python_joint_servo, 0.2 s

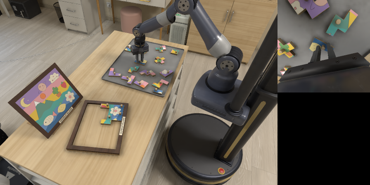R joints -4 53 72 0 55 38, 591 40 832, -1 0 -100, 56 83 0, 23. Torso joints 476. Base. Camera 3 943 1645, 38 -58 -72, -84 -55 0
arm.servo_j([-0.074, 0.930, 1.249, 0.002, 0.966, 0.669])
arm.gripper.move(0.023)
torso.move(0.476)
base.move(0.000, 0.000, 0.000)

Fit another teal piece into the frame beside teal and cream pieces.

arm.servo_j([-0.074, 0.931, 1.247, 0.002, 0.968, 0.670])
arm.gripper.move(0.001)
